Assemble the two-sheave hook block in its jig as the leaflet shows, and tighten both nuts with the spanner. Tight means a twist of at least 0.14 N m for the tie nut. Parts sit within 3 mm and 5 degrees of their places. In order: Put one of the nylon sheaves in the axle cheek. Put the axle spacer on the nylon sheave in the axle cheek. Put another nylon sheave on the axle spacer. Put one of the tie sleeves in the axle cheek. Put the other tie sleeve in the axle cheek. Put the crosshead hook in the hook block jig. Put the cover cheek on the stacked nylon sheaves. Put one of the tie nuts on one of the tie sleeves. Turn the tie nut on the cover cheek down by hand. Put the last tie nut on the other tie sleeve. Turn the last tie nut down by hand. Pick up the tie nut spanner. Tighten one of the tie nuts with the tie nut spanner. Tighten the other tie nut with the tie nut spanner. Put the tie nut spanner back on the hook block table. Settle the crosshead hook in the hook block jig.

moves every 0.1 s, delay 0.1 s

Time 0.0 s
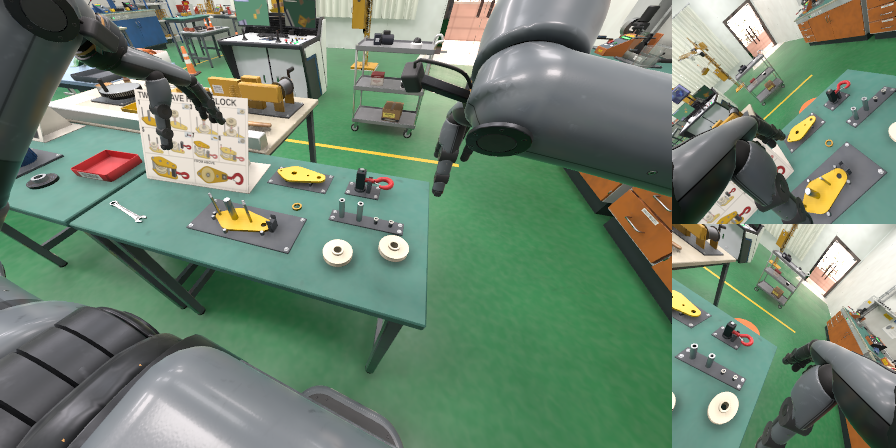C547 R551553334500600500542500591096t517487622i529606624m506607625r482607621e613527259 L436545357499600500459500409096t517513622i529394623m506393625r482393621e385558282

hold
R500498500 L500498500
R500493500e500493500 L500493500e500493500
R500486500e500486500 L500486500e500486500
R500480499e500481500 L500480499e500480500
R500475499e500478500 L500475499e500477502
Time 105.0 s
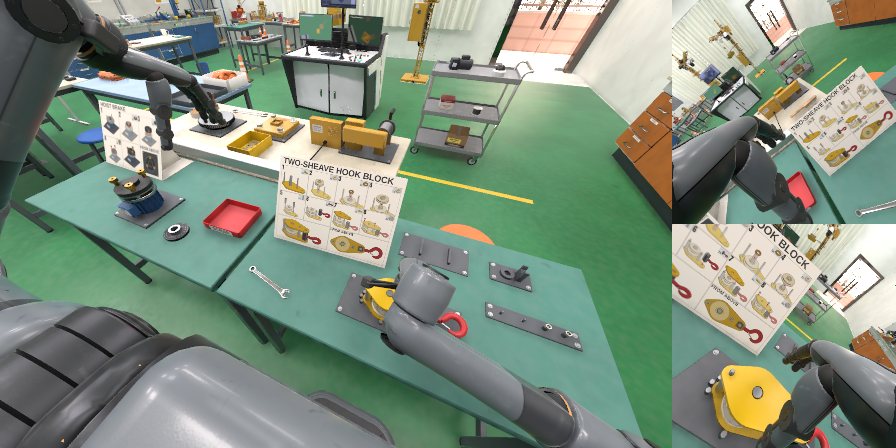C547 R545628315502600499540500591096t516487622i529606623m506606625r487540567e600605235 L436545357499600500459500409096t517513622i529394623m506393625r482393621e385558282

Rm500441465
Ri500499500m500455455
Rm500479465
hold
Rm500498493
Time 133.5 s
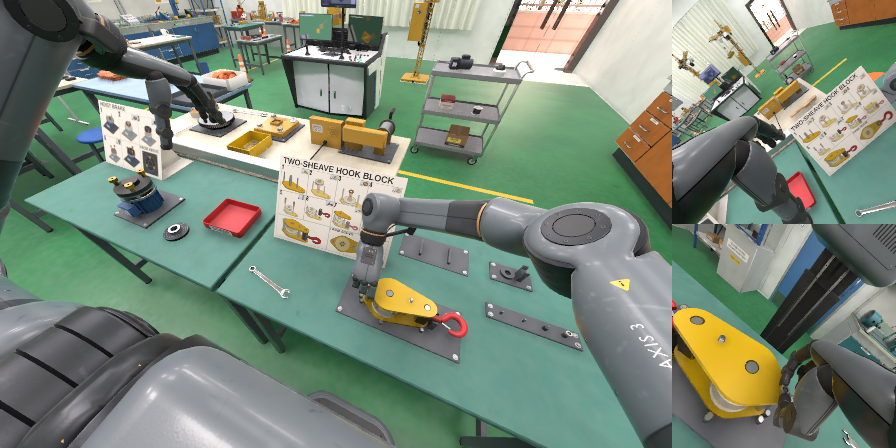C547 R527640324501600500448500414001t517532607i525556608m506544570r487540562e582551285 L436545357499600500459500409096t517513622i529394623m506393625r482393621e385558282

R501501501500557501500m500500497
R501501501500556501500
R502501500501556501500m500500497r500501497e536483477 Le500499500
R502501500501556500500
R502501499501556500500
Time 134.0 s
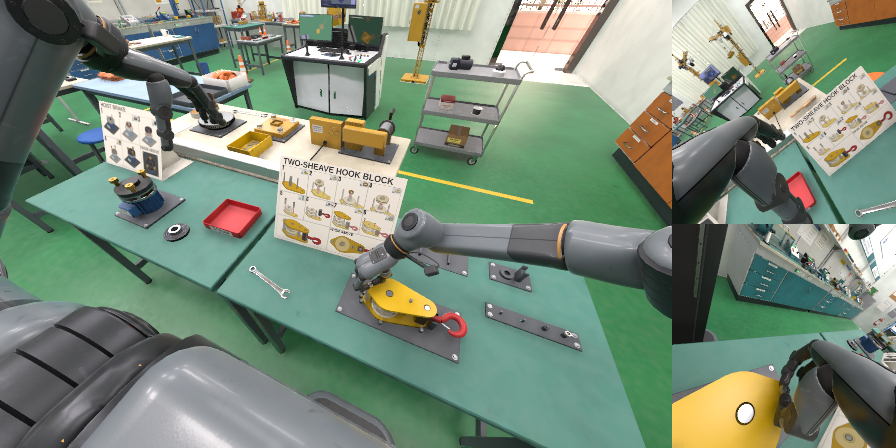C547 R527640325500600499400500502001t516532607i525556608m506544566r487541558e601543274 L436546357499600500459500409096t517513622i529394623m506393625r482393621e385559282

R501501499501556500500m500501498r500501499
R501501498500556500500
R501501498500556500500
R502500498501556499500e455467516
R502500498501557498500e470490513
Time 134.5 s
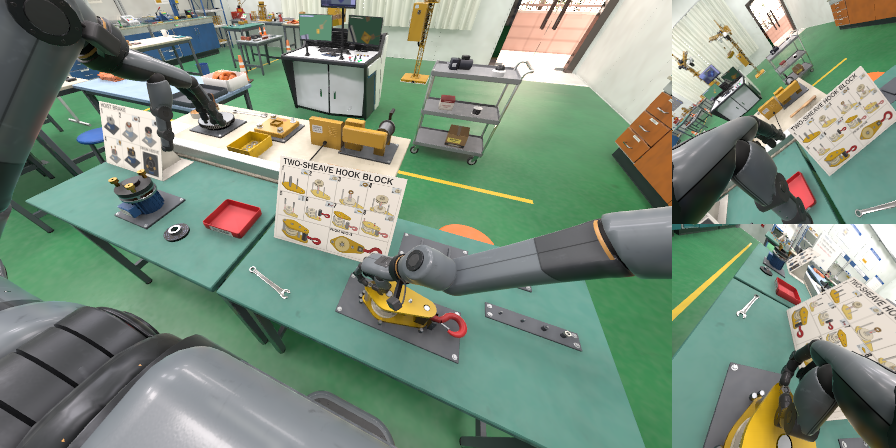C547 R528640325498600499451500587001t516532607i525555608m506545564r487542557e589524278 L436546357499600500459500409096t517513622i529394623m506393625r482393621e385559282

R503501497500556497500e483511512
R503501496500555497500
R502501495500554497500e472517516
R501501495500541497500e477511512
R501501496500527498500e483510508
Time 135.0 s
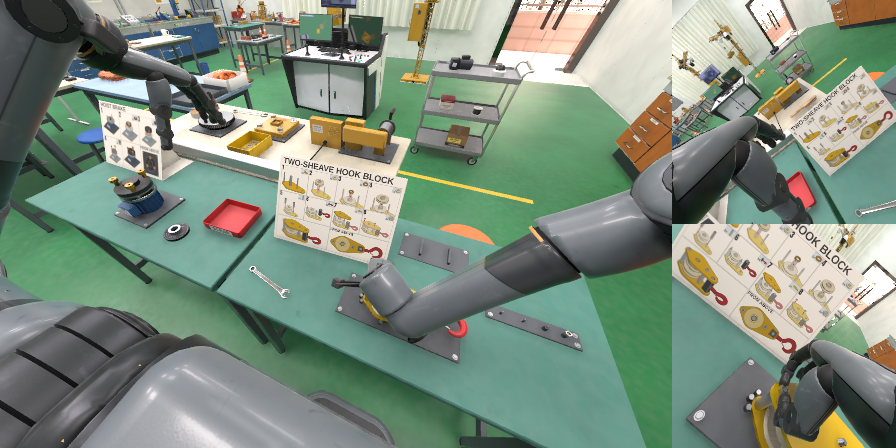C547 R529640324499600500548500588001t517532607i525556608m506545564r487542557e580530284 L436545357499600500459500409096t517513622i529394623m506393625r482393621e385558282

R501501497500513499500
R501501497500504499500 L503499499
hold
hold
R500500498499495499500t501504498i500496498
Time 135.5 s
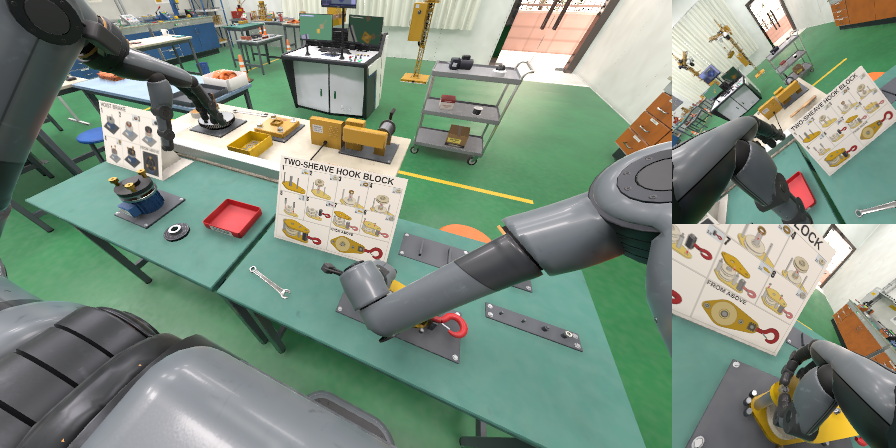C547 R529640324500600500563500577001t517532607i525556608m506545563r487542557e578532285 L436546357499600500459500409096t517513622i529394623m506393625r482393621e385558281

R500500499499490500500t500501500i500499500
R500500499500482500500t500499500i500501500
R500500500500474500500t500499500i500501500e511491494 L500499499
R499500501500461500500t500498500i500502500
R498500501500450501500t500497500i500502500e526489486
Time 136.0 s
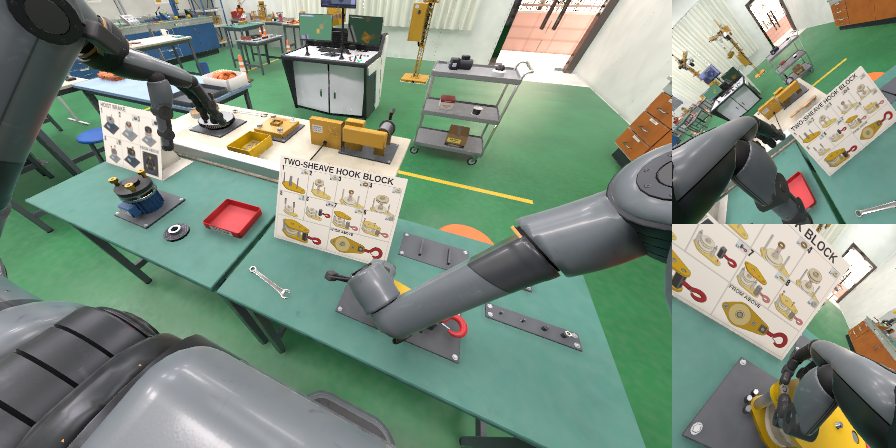C547 R529640325500600500537500593004t517531607i525558609m506545563r487542557e583528282 L436545357499600500459500409096t517513622i529394623m506393625r482393621e385558282

R498500501500444501500t500494500i501507500m500500502r500499502
R499500500500442501500t500493501i501509500m500500506r500499505e531501483
R499500499500442501500t500496500i501507500r500499505
R499500499500442500500t500501500i500503500m500500506r500499506
R500501499501443500500m500500505r500499505
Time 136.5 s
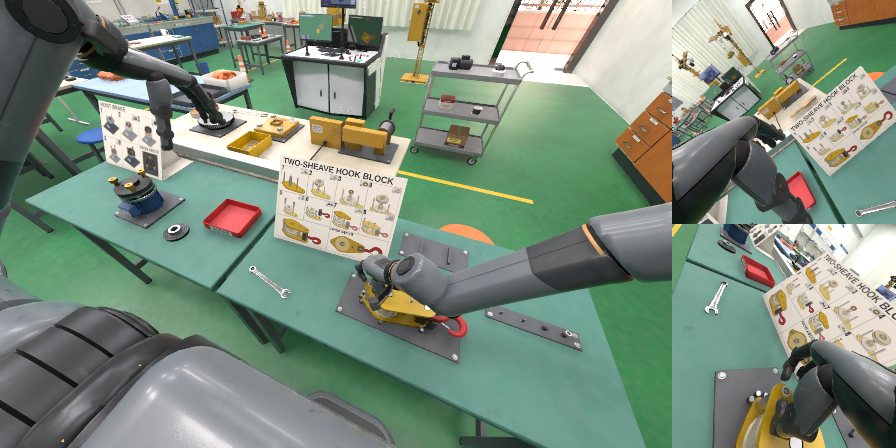C547 R527640325500600500442500581015t517524608i526567609m506544569r487541561e597529275 L436545357499600500459500409096t517513622i529394623m506393625r482393621e385558282

R500501499500443501500m500499505
R500501499500442501500r500500502
R500501499500442500500r500500501
R499501498500442500500r500500501
R499500498500442500500t500500501
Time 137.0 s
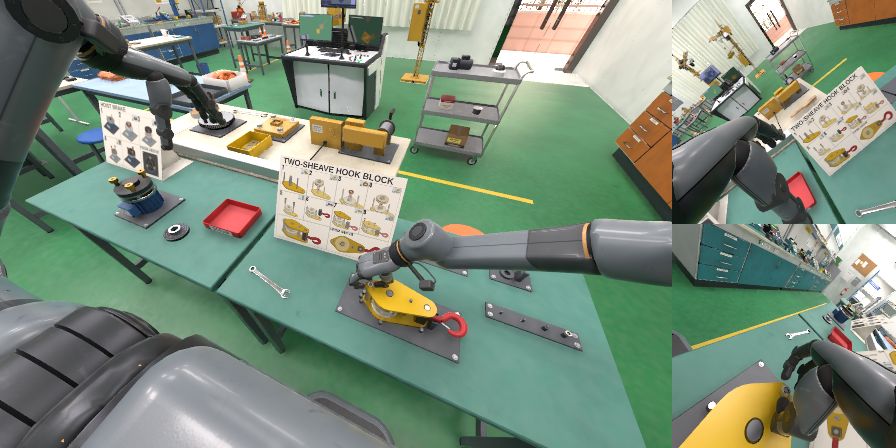C547 R527640325500600500400500492012t517527607i526567609m506543574r487540566e596543278 L436545357499600501459500409096t517513622i529394623m506393625r482393621e385558282

R499500498500443500500
R499500498500443500500
R500500498499443500500
R500500498499443499500i500499500
R502500499500442499500t500499501
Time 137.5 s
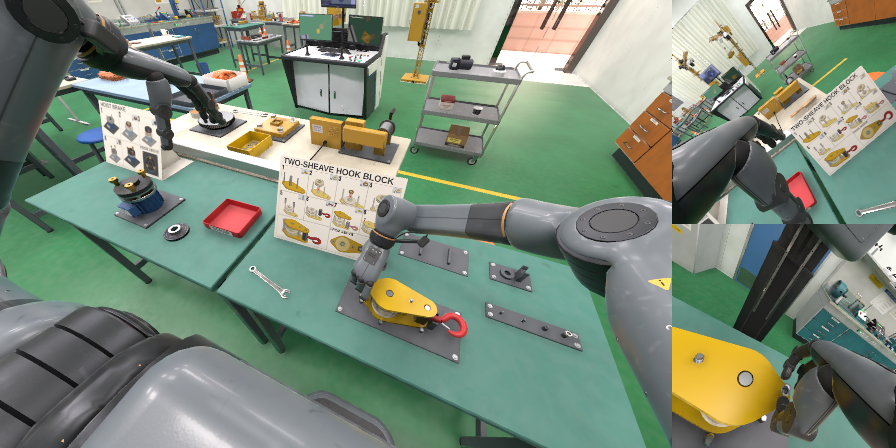C547 R526640324499600500455499411013t518527608i526569610m506543574r487540567e574549288 L436545357499600500459500409096t517513622i529394623m506393625r482393621e385558282

R504501500501442499500t500501500
R508501500501443499500t500504498i499494497m500500498r500500498
R511501502500446499500t500506497i499491496m500500497r500500497
R513502505500457499500 L506500502
R513503508501470499500i500495499m500500497r500500497
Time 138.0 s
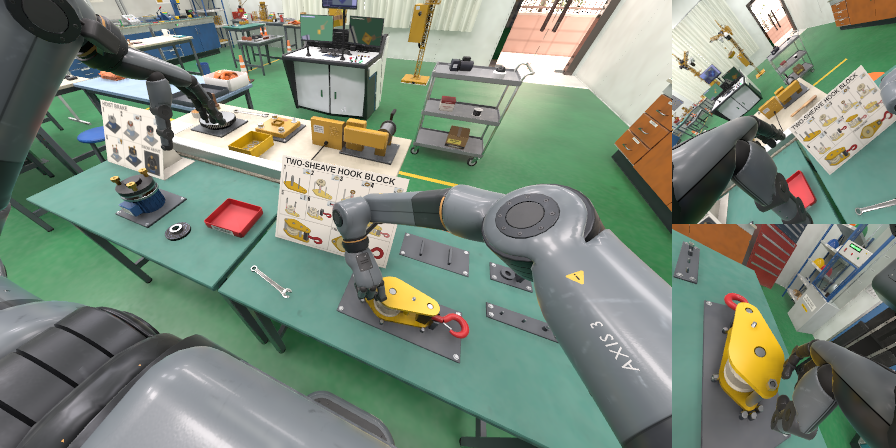C547 R526639322499600499550499413007t517531606i526566607m506543572r487540564e559545291 L436545358500600501459501409096t517513622i529394623m506393625r482393621e387558283

R512503510501484500500m500500497r500500497
Rt500494502i500503502m500500504r500500503
R512504511501497500500i500504503 L503501505
hold
R512505511i500504504
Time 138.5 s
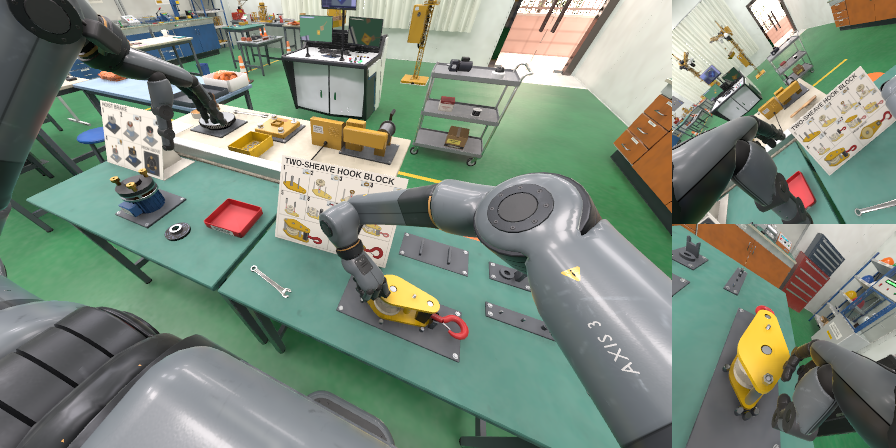C547 R526639322500600499564499423009t518528607i526564607m506543574r487540566e557543291 L436545358500600501459501409096t517513622i529394623m506393625r482393621e387558283

R512505511 L503501503
Ri501505504
hold
hold
R512501510501501500500i501506504
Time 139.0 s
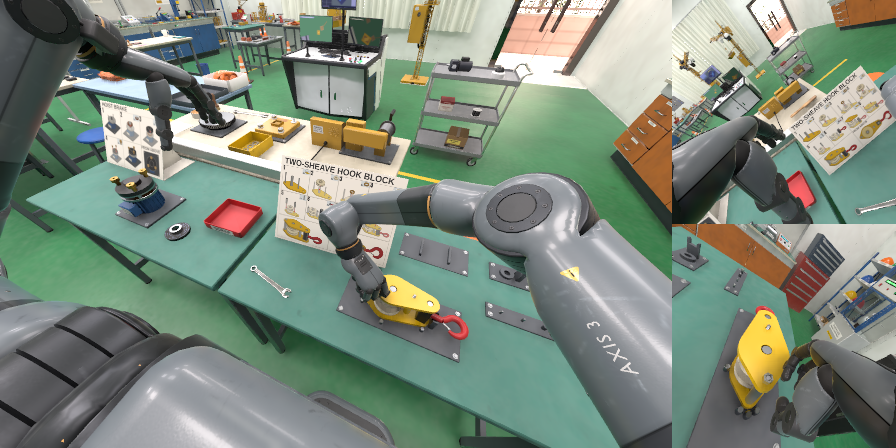C547 R525638322500600499564499423011t517527607i526565608m506543575r487540566e557543291 L436545357500600501459501409096t517513622i529394623m506393625r482393621e387559283

R512498510501506500500
R512497509501511500500
R512497507501516500500
R511498505501524500500
R510499503500531499500i501506502
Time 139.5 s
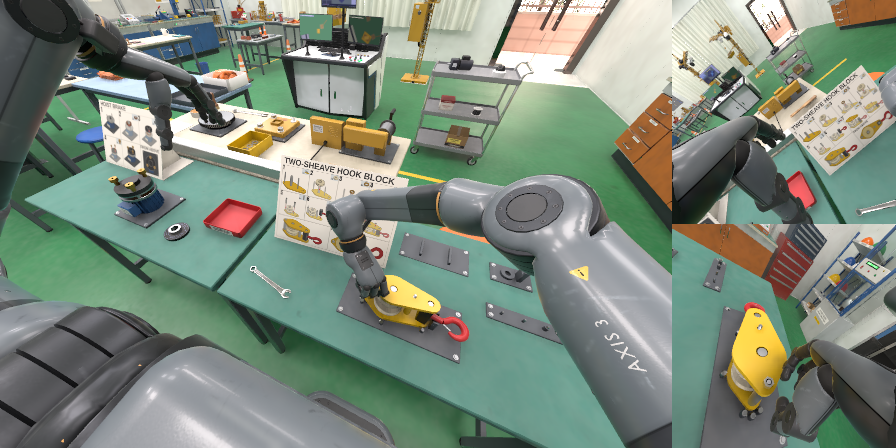C547 R526637323500600500540500408012t517527607i526566610m506543575r487540566e561544290 L436545357500600500459500409096t517513622i529394623m506393625r482393621e386558282

R508500502500534499500
R502500501500531501500i500498498
R499500500500519500500i500496497
R499500499500506500500i500496497
Ri500498499 L498500499
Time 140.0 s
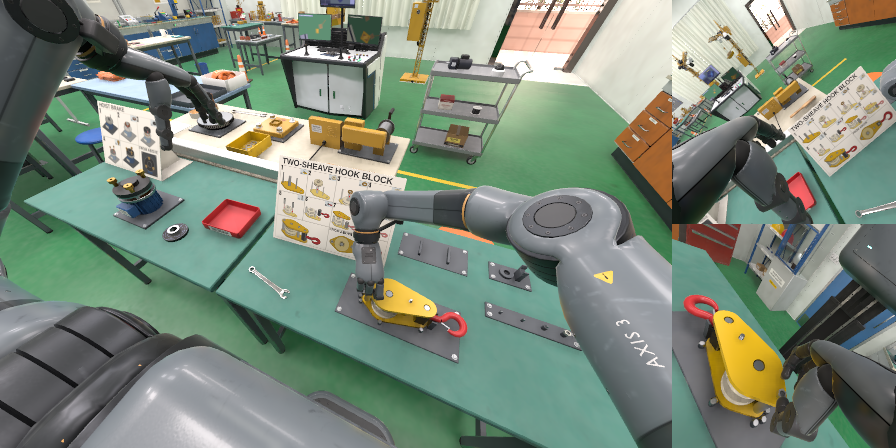C547 R527637323500600500498500400013t517526607i526567609m506543575r487540566e568547289 L436545357499600500459500409096t517513622i529394623m506393625r482393621e385558282

R500500500
hold
R501502501 L502500500
R500504502
R499506501
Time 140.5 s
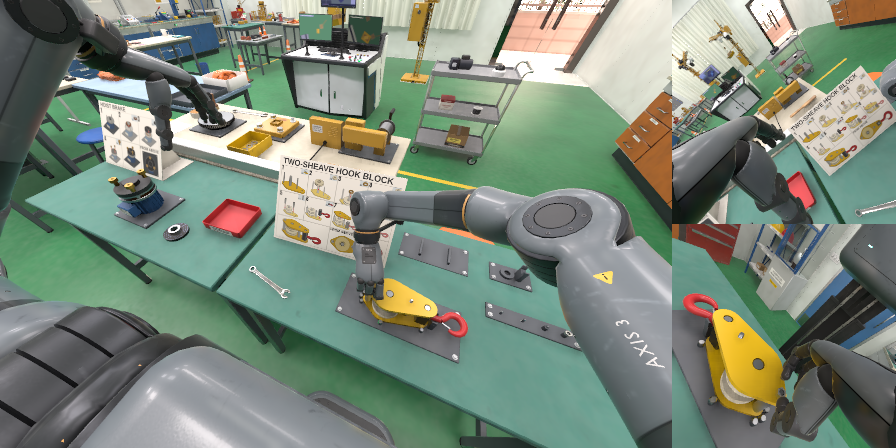C547 R527638324500600500499500400012t517526607i526566609m506543575r487540566e568548289 L436545357499600500459500409096t517513622i529394623m506393625r482393621e385558282

R499506500
hold
hold
hold
R501500500500501500500t500504500i500495500
R501501500500502500500
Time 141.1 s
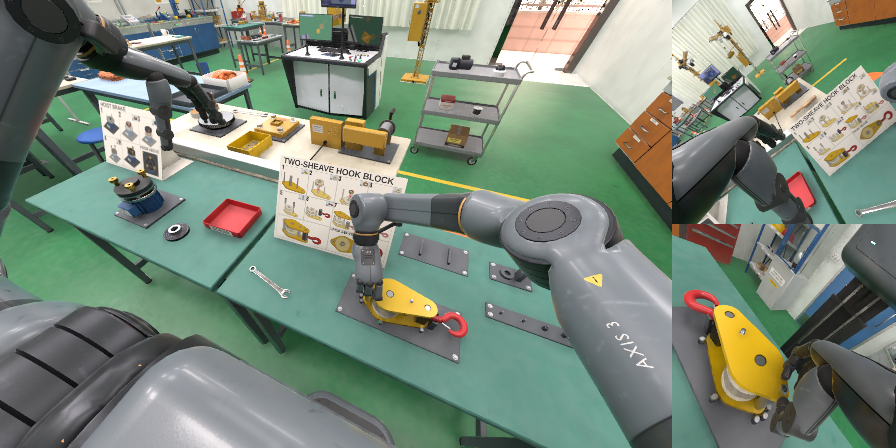C547 R527639324500600500499500400012t517526607i526566609m506543575r487540566e567549289 L436545357499600500459500409096t517513622i529394623m506393625r482393621e385558282

R500501500500502500500i500495500
R500500500500503500500t500502500i500495500
R500500500500504500500t500502500i500495500
R500500500500505500500i500495500
R500499500500510500500t500502500i500500499
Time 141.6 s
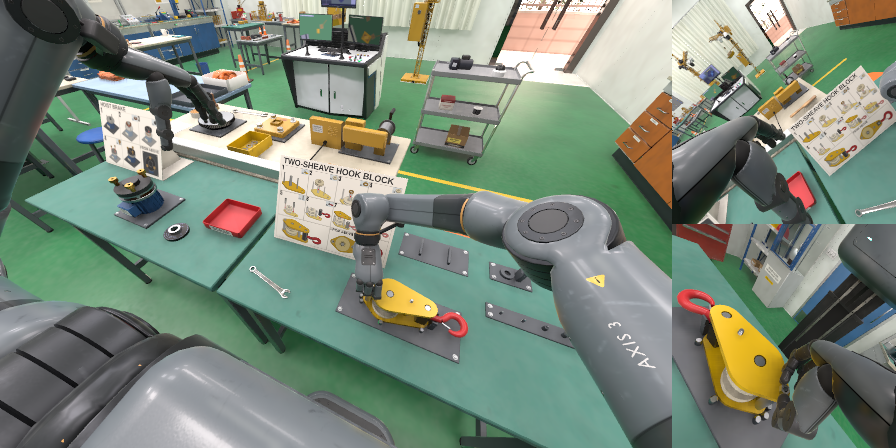C547 R527639324500600500493500400004t518531607i525559609m506543575r487540566e568550289 L436545357499600500459500409096t517513622i529394623m506393625r482393621e385558282

R500500501500518500500t500503500i500501499
R499500502500534500500t500501499i500497498m500500499
R499500502500548500500t500502499i499494498m500500497r500500498
R500500502500554501500t500503498i499492497r500500497
R501500502501556501500t500504498m500500497
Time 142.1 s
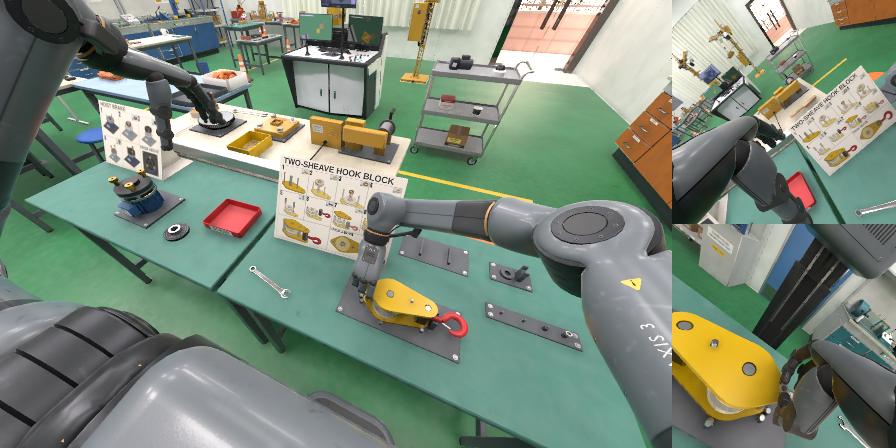C547 R527639324501600500440500420001t517533607i525558609m506544573r487540565e584550284 L436545357499600500459500409096t517513622i529394623m506393625r482393621e386558282

R501499502501557500500t501504498m500500497r500500497
R501499503500556500500t501505498i499494497m500500497r500500497
R501499503500556501500m500500497e532481478
R502499502501556501500m500500497r500500497
R502499501500557500500m500500497
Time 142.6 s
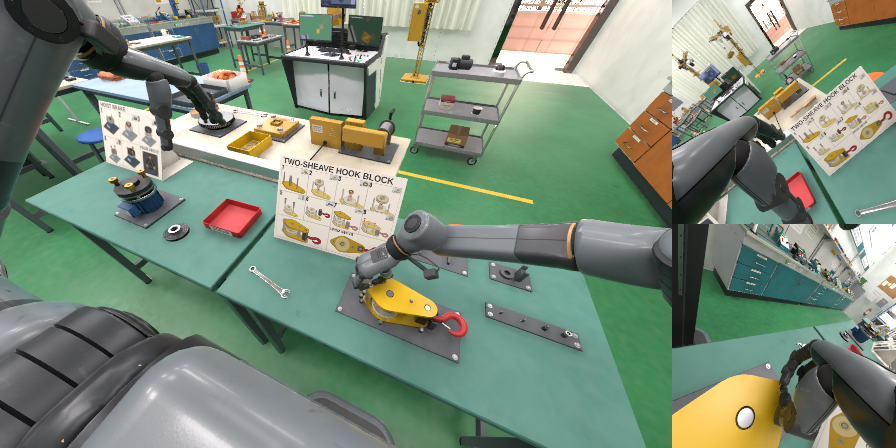C547 R528640326501600500401501512000t517533607i525556608m506544569r487540561e602541273 L436545357499600500459500409096t517513622i529394623m506393625r482393621e385558282

R501499501500554500500
R502499501501542500500t502505498m500500497r500501498 L499500501
R502499501501527500500
R501499501500513500500
Rm500501498r500501499
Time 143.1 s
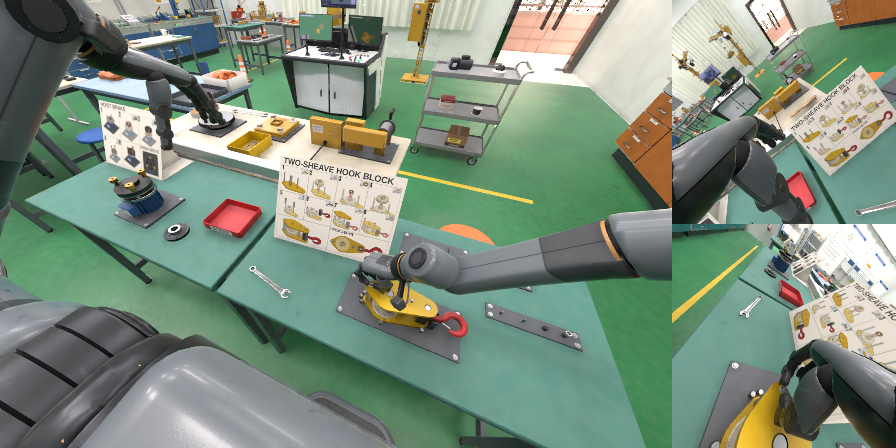C547 R529639325500600500435500576000t517533607i525556609m506544565r487541558e597527275 L436545357499600500459500409096t517513622i529394623m506393625r482393621e386558282

L501500500
hold
Rt501504499i499496498r500501499
R499500500501496500500t501501499i500499499r500500499
R499501499501491500500t500499500i500501500m500500501r500499500
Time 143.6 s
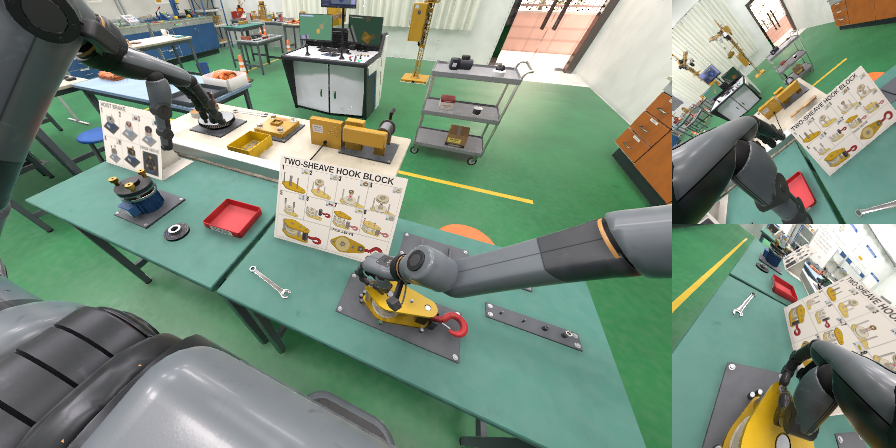C547 R529639326500600500435500576002t517532607i525556609m506545563r486542557e597528275 L436545357499600500459500409096t517513622i529394623m506393625r482393621e386558282

R498501499500483500500t500499500i500502500r500499501
R498501500499475500500t500498500i500502500
R498501500500462500500t500498500i500503500
R498500500500451500500t501495500i501507500m500499501r500500502
R499500500500446500500t501493501i501507500m500499505r500499505
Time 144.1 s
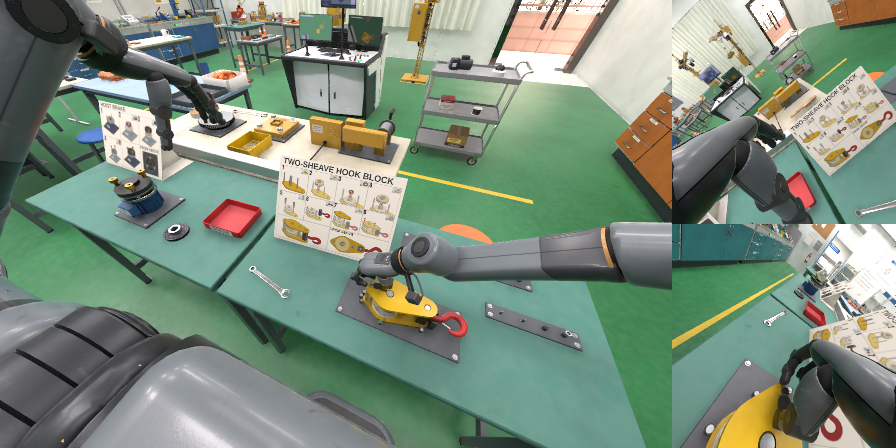C547 R528640325501600501405500530007t517529607i525560609m506544564r487541558e602540273 L436545357499600501459500409096t517513622i529394623m506393625r482393621e385558282

R498500500499445501500t501495500m500499507r500499505
R498500499499445501500t500499500i500503500m500499507r500499506
R498499498500445500500t500502500m500500506r500500505
R499499498500444500500t500503500
R500499498499444500500r500500502
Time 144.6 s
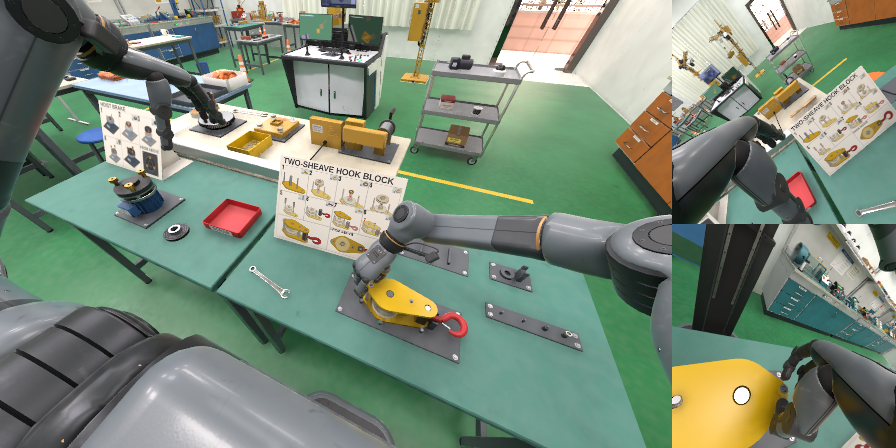C547 R527640325499600501424500435013t518525608i526566609m506543574r487540566e588550283 L436545357499600500459500409096t517513622i529394623m506393625r482393621e385558282

R500499498499445499500
R500500498500447499500
R500500498500459499500m500500501
R500499499500472499500
R501500499500486499500
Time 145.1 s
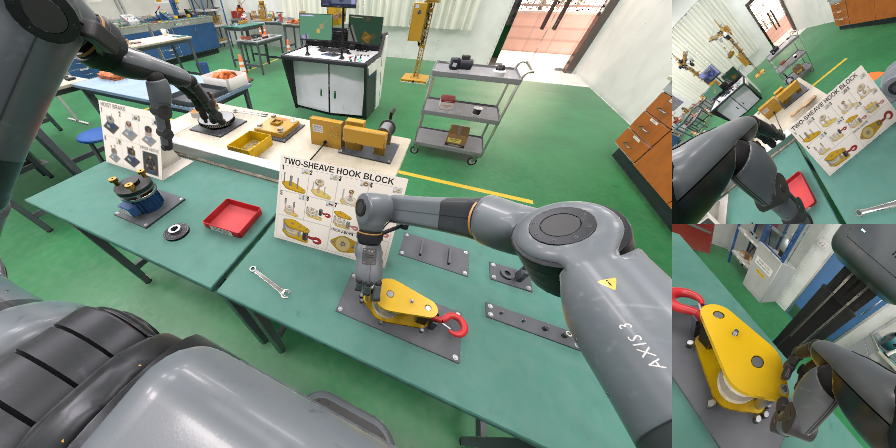C547 R527639324500600500495500400012t518527607i526566609m506543575r487540567e570551288 L436545357499600500459500409096t517513622i529394623m506393625r482393621e386558282

hold
R501500500500499500500
hold
hold
R499500500500501500500t500502500i500497500
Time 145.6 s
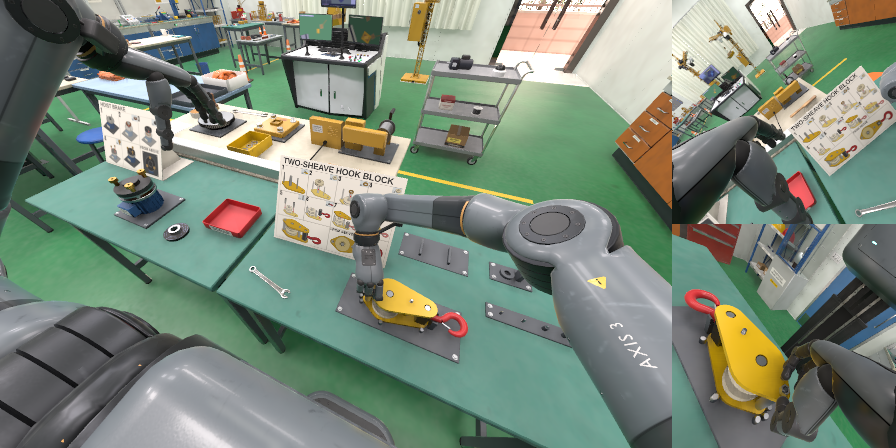C547 R527639324500600500499500400011t518527607i526566609m506543575r487540567e569551289 L436545357499600500459500409096t517513622i529394623m506393625r482393621e385558282

R500500500500502500500t500504500i500495500
R500500500500503500500
R500500500500503500500t500503500i500495500
R500500499500503500500i500495500
R500500500500505500500t500502500i500495500
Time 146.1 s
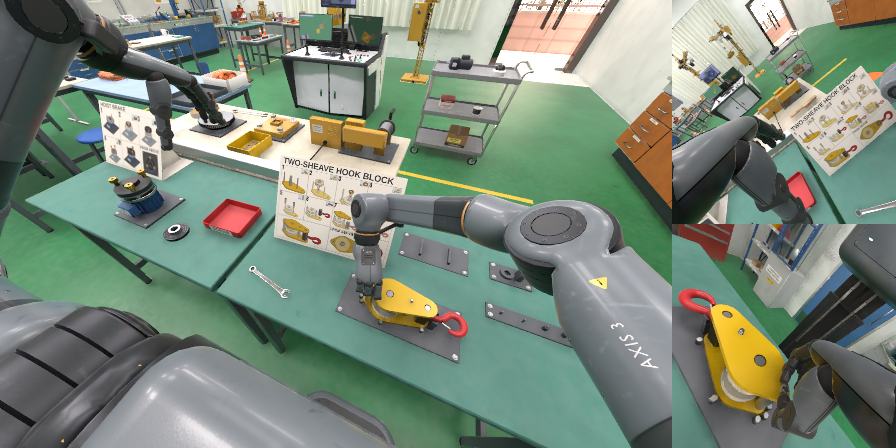C547 R527639324500600500495500400004t518531607i525560609m506543575r487540567e569551289 L436545357499600500459500409096t517513622i529394623m506393625r482393621e385558282

R500500500500511500500i500497500e505498500
R500500501500518500500t499503500i500501500
R500500501500533500500t500499500i500499499
R499500502500548500500t500501499i500496498m500500499r500500499
R500500501500555500500t501503498i500493497m500500497r500500497
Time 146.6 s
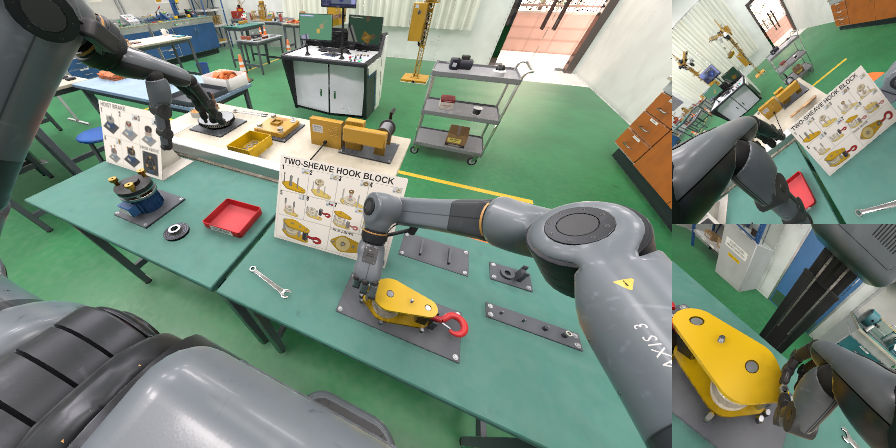C547 R527639324501600500448500414002t517532608i525558609m506543575r487540566e580551286 L436545357499600500459500409096t517513622i529394623m506393625r482393621e386558282

R500500501500556501500t501505498
R500500502500556501500m500500497r500500497
R501500502500557500500t501506498i499494498m500500497r500500497
R501500501501557500500m500500497r500500497e533481477
R501500501501556501500m500500497r500500497
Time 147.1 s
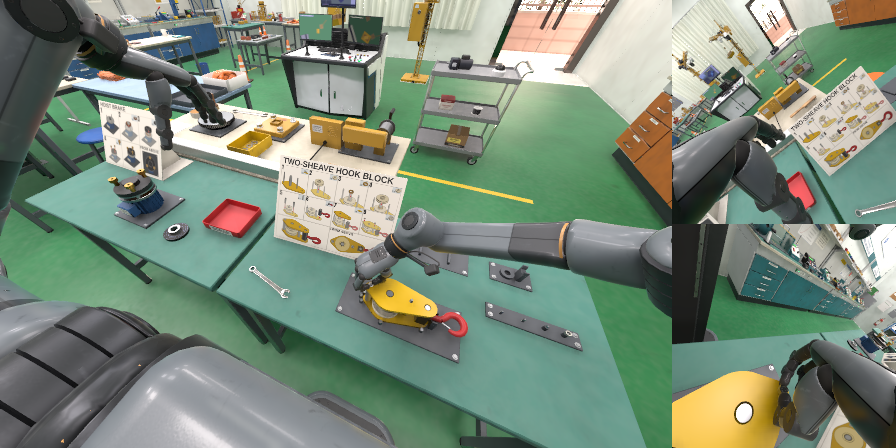C547 R527640325501600500400501502001t517532607i525556609m506543570r487540562e601545275 L436545357499600500459500409096t517513622i529394623m506393625r482393621e385558282

R501500500500555501500m500500497r500500497
R501500500500553500500
R501501499500542500500m500500497r500501498
R501501499501528499500
R501501499501513499500
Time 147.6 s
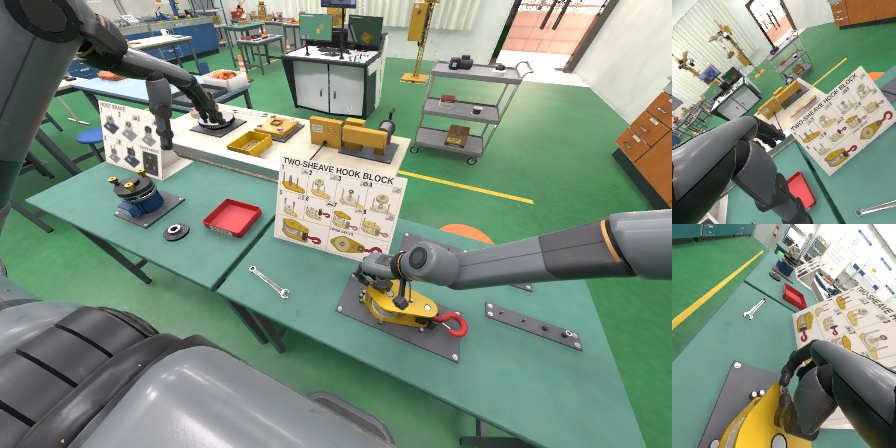C547 R528639325500600500434500575001t516532607i525556609m506544566r487541558e596527275 L436545357499600500459500409096t517513622i529394623m506393625r482393621e386558282

Rt503506498m500501498r500501499
R500501500500500500500
hold
R500501500500499500500t502505498i500496497r500501499
R499501499500496500500t500502499i500499499r500500499
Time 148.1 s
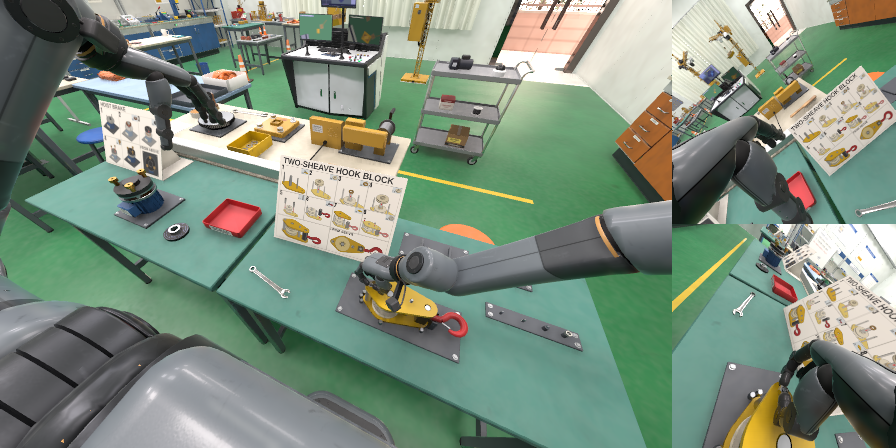C547 R528639325500600500436500577001t517532607i525556609m506545564r487542557e595526275 L436545357499600500459500409096t517513622i529394623m506393625r482393621e385558282

R499500499500491500500t500499500i500501500m500500501r500499500
R499500500500484500500r500499501
R498500500500476500500t500498500i500502500
R498500501500463500500t500498500i500503500
R498500501500452500500t500494500i500507500m500499501r500500502
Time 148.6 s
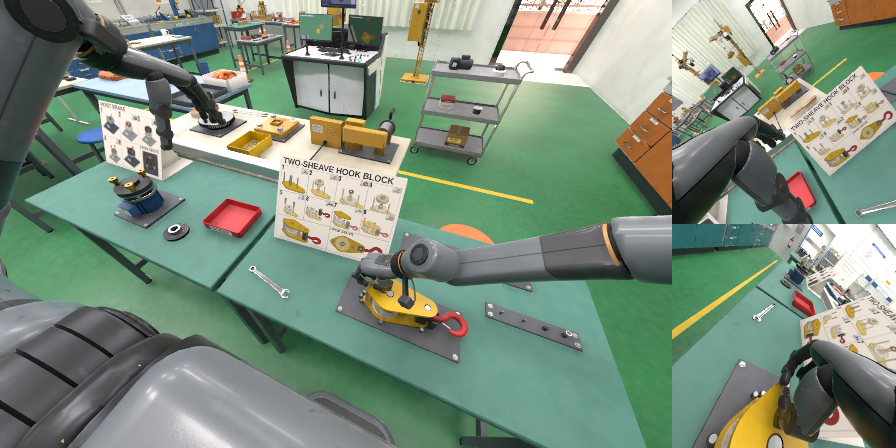C547 R527640325500600500412500547005t516530607i525558609m506545565r487542558e602537273 L436545357499600501459500409096t517513622i529394623m506393625r482393621e385558282

R500500501500446501500t501492501i501508500m500499505r500499505
R499499500500445501500t501494500m500499507r500499505
R498499499500445501500t501500500m500500506r500499506
R498499499499445500500t500503500m500500505r500500504e459511526
R498499499499445500500r500500503
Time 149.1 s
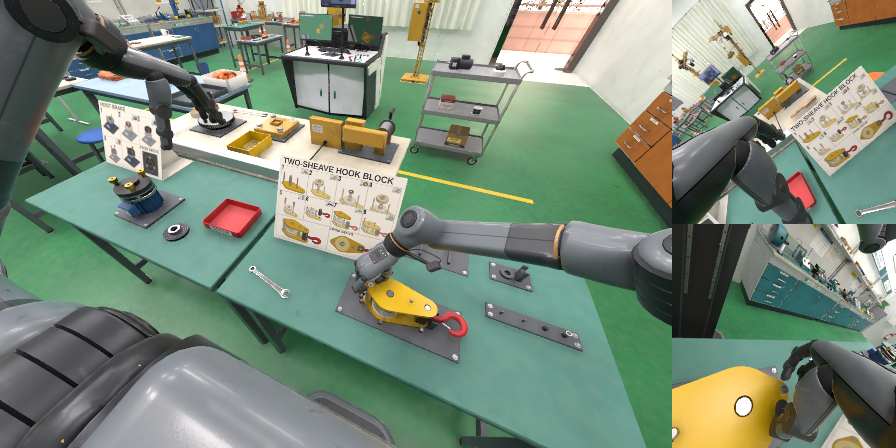C547 R527640325499600500413500451014t517525608i526566609m506543572r487540565e593550280 L436545357499600501459500409096t517513622i529394623m506393625r482393621e385558282

R499499499500445500500t500502500m500500502r500500502
R500500498500445499500
R500499498500447499500
R500499499500459499500
R500500499500473499500m500500501
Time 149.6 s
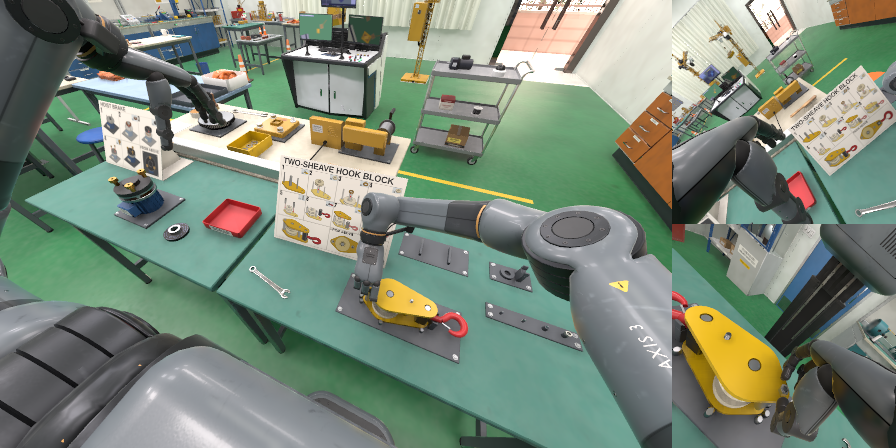C547 R527639324499600500487500401012t517526608i526566609m506543574r487540567e572552288 L436545357499600500459500409096t517513622i529394623m506393625r482393621e386558282

R500500500500486499500
hold
hold
hold
R500499500500501500500t500502500i500497500
R500499500500502500500t500505500i499495500
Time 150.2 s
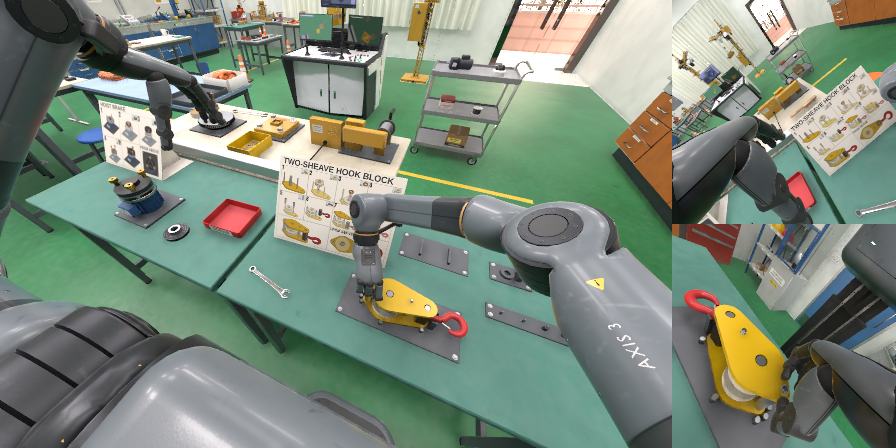C547 R527639324500600499499499400012t517527608i526566609m506543575r487540567e568552289 L436545357499600500459500409096t517513622i529394623m506393625r482393621e385558282

R500500500501503500500
R500500500500503500500i499495500
R500500499500503500500i499495500
R500500499500505500500t500501500i499495500
R500500500500511500500t500501500i500499500
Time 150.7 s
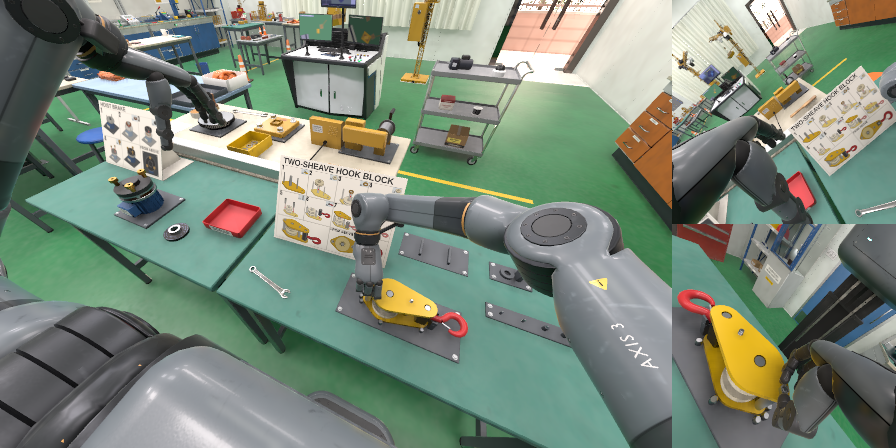C547 R527639324500600500494500400003t517532608i525559609m506543575r487540567e570552288 L436545357499600500459500409096t517513622i529394623m506393625r482393621e385558282

R499500501500518500500t500503500
R499501501500533500500t500499499i500499499
R500501502500548500500t500501499i499496498m500500499e538498489
R500500502500555500500t501503498i500493497m500500497r500500497
R500499502501556501500t501506498i499493497
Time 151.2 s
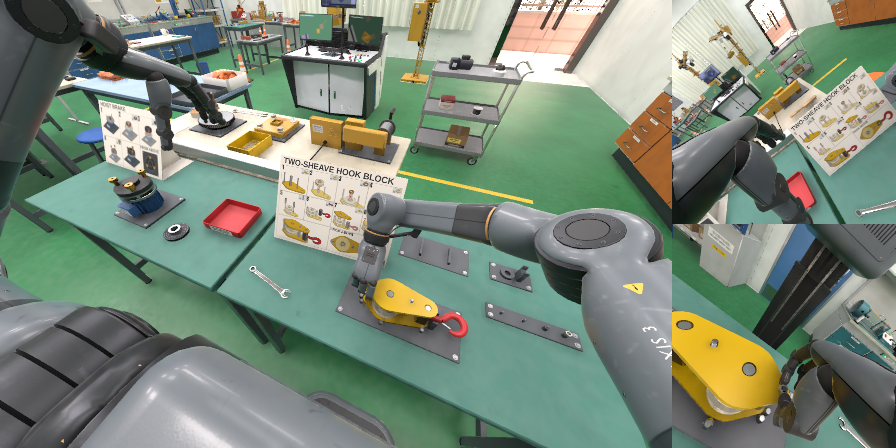C547 R527639324501600500440500420002t517532607i525558609m506543575r487540566e585551284 L436545357499600500459500409096t517513622i529394623m506393625r482393621e386558282

R501500502501557501500m500500497r500500497
R501500501500557501500t501506498m500500497r500500497
R501500501500556500500i499494497m500500497r500500497
R501500500500556500500m500500497r500500497
R501500499500556500500m500500497r500500497
